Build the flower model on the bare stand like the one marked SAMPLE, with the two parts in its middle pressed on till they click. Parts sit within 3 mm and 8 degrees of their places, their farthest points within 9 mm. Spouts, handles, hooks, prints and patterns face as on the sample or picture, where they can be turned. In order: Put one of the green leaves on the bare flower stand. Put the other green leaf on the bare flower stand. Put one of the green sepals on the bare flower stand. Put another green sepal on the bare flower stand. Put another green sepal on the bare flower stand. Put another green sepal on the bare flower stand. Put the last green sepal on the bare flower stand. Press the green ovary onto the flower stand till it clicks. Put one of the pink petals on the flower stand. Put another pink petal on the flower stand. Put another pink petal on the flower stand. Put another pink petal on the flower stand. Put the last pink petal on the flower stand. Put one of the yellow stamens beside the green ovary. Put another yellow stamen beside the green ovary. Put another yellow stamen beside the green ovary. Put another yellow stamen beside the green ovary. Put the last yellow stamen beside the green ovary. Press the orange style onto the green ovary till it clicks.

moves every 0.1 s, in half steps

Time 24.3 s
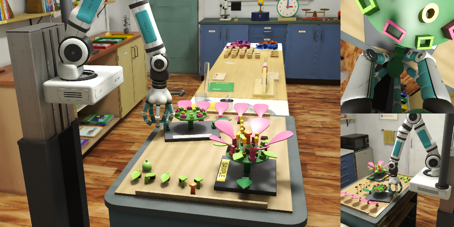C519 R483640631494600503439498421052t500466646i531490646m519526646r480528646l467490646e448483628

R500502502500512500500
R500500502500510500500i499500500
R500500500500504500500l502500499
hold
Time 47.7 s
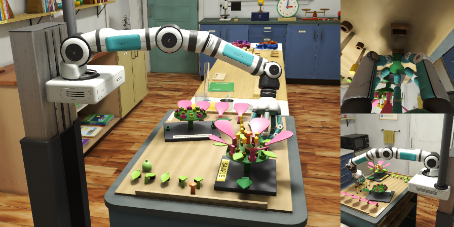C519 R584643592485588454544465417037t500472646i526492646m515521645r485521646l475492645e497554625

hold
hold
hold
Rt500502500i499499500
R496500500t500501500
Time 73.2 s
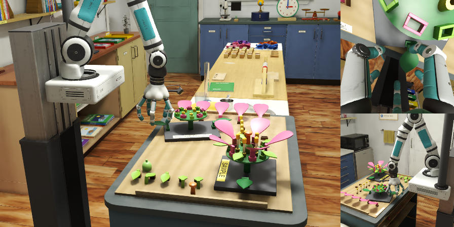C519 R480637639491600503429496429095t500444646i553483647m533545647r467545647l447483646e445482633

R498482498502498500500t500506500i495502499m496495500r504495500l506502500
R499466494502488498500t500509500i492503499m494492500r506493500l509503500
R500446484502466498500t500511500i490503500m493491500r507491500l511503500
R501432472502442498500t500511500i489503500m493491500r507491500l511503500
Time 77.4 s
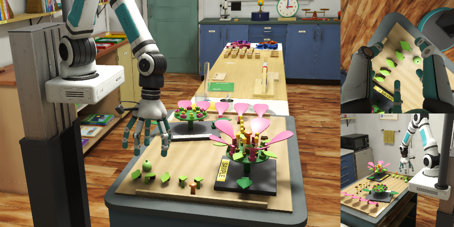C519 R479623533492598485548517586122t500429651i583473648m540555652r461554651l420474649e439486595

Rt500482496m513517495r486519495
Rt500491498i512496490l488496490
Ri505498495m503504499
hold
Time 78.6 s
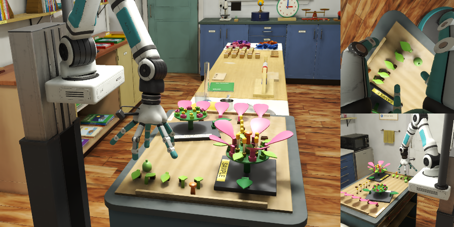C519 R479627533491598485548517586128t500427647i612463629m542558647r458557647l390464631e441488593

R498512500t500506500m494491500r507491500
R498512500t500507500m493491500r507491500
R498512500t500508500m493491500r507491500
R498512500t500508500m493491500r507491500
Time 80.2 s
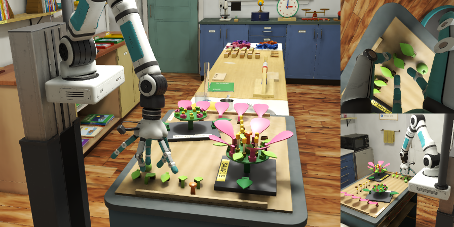C519 R479639533492598485547517587053t500464647i612463629m520527646r480527647l389464631e446494587

R498512500t500502500i501500500m500500501r501500500l498499498
R498512500t500503499i500500501m499498499r502498499
R498510500t500505499i496501503m497497499r503497499l500500499
R498510500t500500501i500500499m501501500r499501500l498499498
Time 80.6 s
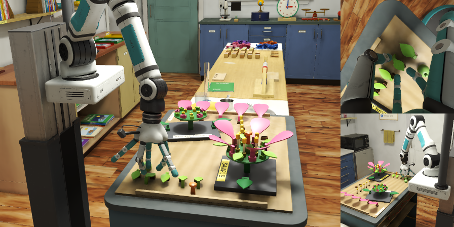C519 R479642533492598485547517587046t500468646i612464630m518525646r482525646l389464631e447496585

R496512500r498502501l497499497
R496512500t500497501i502499498l496499496
R498512498
R498512498
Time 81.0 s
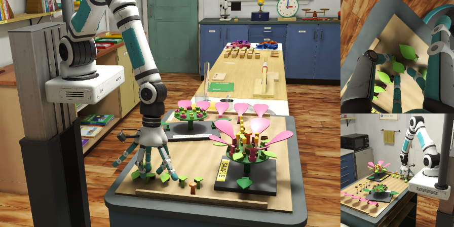C519 R479645532492598485547517587050t500467647i608465634m520527646r481526646l389464631e448497584

R498510498l497499497
hold
hold
R498498502502500500500i505499495l498499498
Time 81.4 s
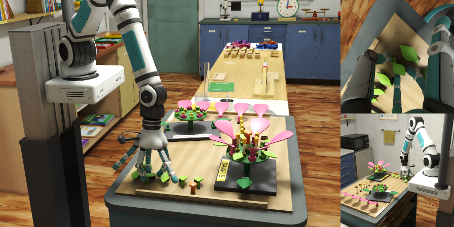C519 R479646532492598485547517587051t500466646i608465634m520527646r480527646l389464631e449498583

R496500502t500503500m498498500r502497500
R496502500502498500500t500507500m496495500r504494500
Rt500510500m494492500r506492500
Rt500501500m499499500r501499500l499500499
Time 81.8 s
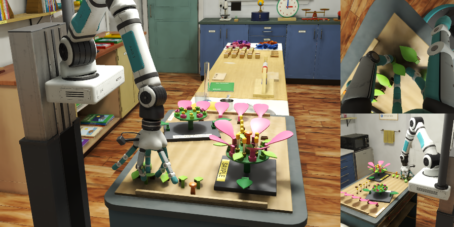C519 R478647532492599486546516587040t500472647i608465633m517523647r483522647l388463630e449499582

Rt500503498i503499498m498498498r502498498l501501501
Rt500503497i499500501m498498497r503497497l504502504
Rt500506498i497501503m496496498r504496498l506502505
Ri495502504l505502504
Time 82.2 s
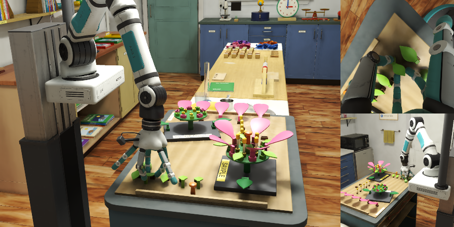C519 R478647532492599486546516587039t500473645i608465634m517523645r484522646l392465634e449499582

R498494502i495502504l505501503
R498490502i496501503l505501503
R498486502i495501503l506502504
R500484502i496501503l506502504
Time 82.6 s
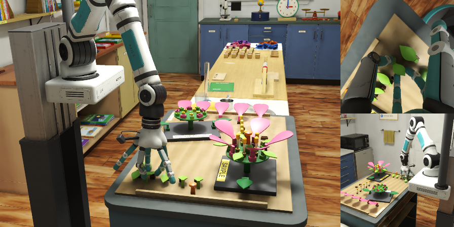C519 R478645532492599486546516587039t500474646i602467638m517522646r484522646l399467638e448498583

R500478502i496501502l506502504
R501472506i496501502
R505464524500494500500
R511458545502486500500i496501502l502501501
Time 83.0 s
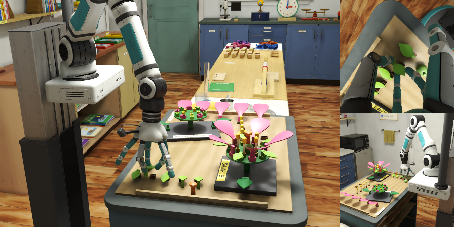C519 R479640534492599486545516588039t500474646i597468641m517522646r484522646l404469642e446494587

R518462578502478500500i496501502
R523470606502470498500
R525474618504466498500
R525474620506466499500
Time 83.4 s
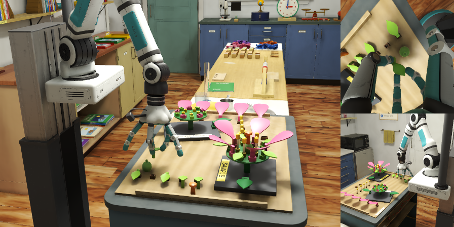C519 R484633555496599486526515596039t500474646i594469643m517522646r484522646l406470643e443486600

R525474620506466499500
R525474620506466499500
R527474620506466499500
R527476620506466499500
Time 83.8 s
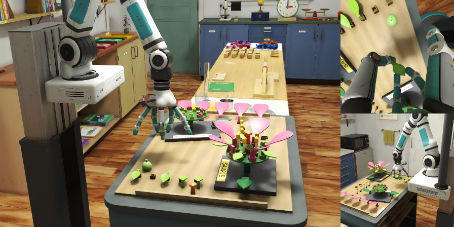C519 R490627581499599488501512599039t500474646i593469643m517522646r484522646l406470643e440481614

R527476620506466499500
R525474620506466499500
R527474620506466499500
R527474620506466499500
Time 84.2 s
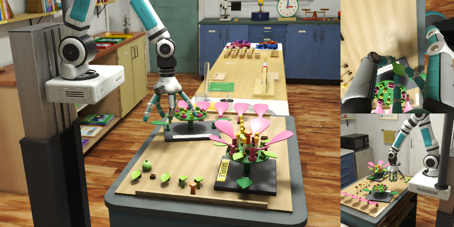C519 R496622607501600491475509597039t500474646i593469643m517522646r484522646l406470643e435478624

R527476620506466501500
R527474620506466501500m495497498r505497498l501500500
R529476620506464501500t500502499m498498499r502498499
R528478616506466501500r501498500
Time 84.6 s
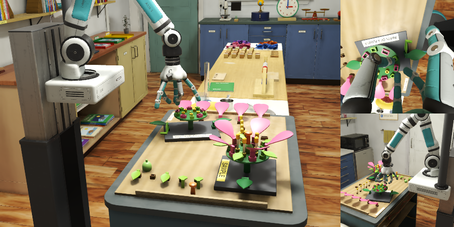C519 R502617633502600494451506587030t500478645i593469643m513519644r487519645l407470643e434477631

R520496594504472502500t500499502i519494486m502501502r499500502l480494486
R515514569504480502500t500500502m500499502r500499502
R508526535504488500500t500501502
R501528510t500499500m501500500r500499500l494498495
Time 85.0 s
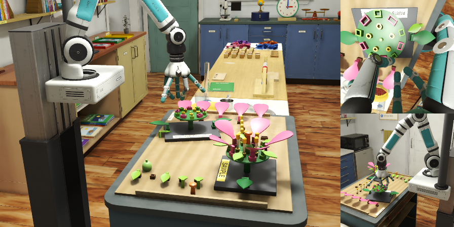C519 R505619649502600496438504578030t500478646i610464631m514519646r487518647l389464631e439479636

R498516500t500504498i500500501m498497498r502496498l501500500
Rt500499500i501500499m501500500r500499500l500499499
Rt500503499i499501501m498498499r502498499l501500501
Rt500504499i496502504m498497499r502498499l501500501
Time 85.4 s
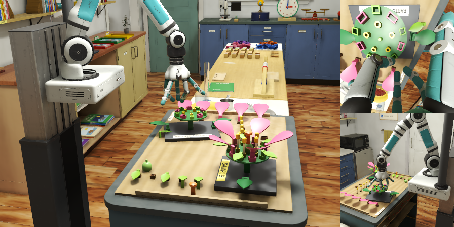C519 R505621649502600497438504578027t500479646i611464631m513518646r488516646l391464633e440480637

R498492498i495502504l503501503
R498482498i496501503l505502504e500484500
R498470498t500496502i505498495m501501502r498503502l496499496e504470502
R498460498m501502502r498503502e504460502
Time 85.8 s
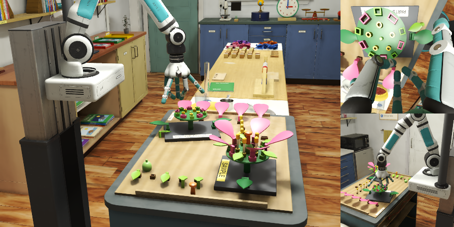C519 R505618649503600497438504578021t500482645i606466635m512516645r489515645l394465635e440477636

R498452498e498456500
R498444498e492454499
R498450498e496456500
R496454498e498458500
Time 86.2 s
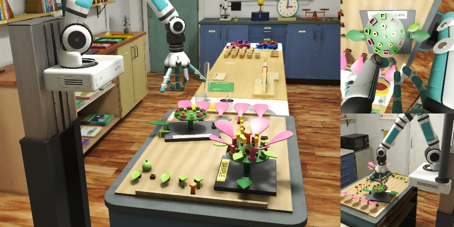C519 R505607649503600497438504578027t500478646i612464630m512517647r488517647l387463629e439467636

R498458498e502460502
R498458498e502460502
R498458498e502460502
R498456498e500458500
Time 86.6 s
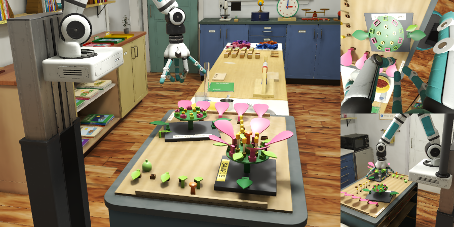C519 R505598649503600497438504578027t500478647i612464629m512517647r488517647l387463629e439458636

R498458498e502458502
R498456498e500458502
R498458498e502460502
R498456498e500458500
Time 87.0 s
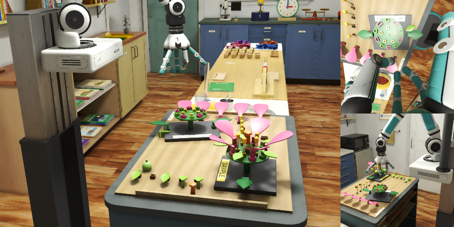C519 R505589649503600497438504578027t500478647i612464629m512517647r488517647l387463629e439449636

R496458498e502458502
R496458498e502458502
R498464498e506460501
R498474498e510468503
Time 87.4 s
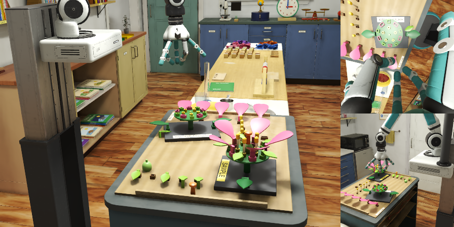C519 R505580649503600497438504578027t500478647i612464629m512517647r488517647l387463629e440440636

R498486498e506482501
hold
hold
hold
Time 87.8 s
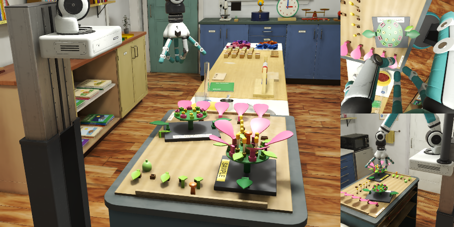C519 R505579649502600497438504578027t500478647i612464629m512517647r488517647l387463629e441437637

hold
R498502496501514506500
R495508494501530512500t500496500m503503500r497504500
R495514490502550520500t500493500m505506500r495507500
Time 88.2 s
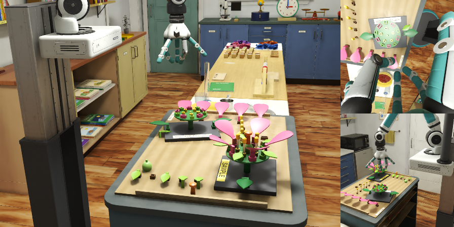C519 R505580649498600497446501584028t500478647i612464629m513518647r487518647l387463629e443438637

R493520487505568528500t500493500r496506500
R492526485507578531500
R490528483507582531500
R488532479509582529500
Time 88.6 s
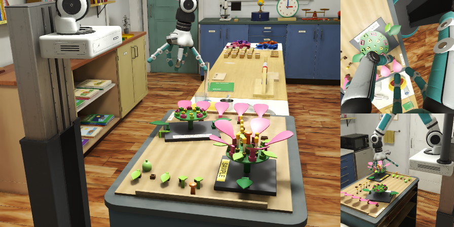C519 R503585646477597509500491600042t500471647i612463629m517523647r483523647l387463629e455444634

R486534477509582527500
R484536478509582527500
R481538476509582527500
R481540474509580527500
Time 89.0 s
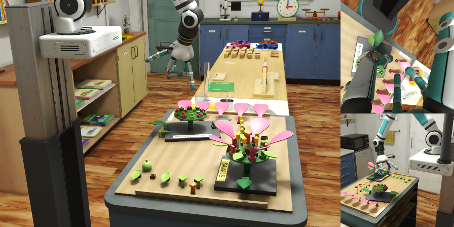C519 R500594642470590532560492579042t500471647i612463629m517523647r483523647l387463629e465451626

R481544472509578527500
R479546472507576529500
R477546470507574529500
R477548470507574529500
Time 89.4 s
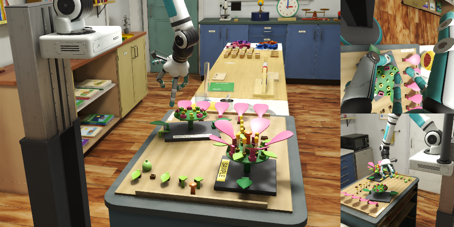C519 R496603637476581553594506533042t500471647i612463629m517523647r483523647l387463629e472459614

R477548470507572531500
R479546472507570531500
R479546474507572529500
R477544476507572527500
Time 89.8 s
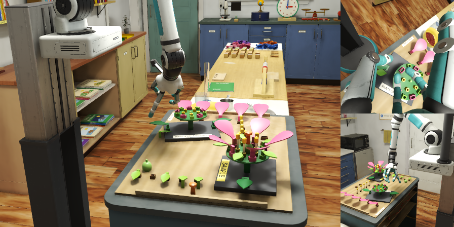C519 R493614632491574567594529481042t500471647i612463629m517523647r483523647l387463629e475469600

R477542476507572527500
R480540478507572525500
R480538482507572525500
R480536484505572526500
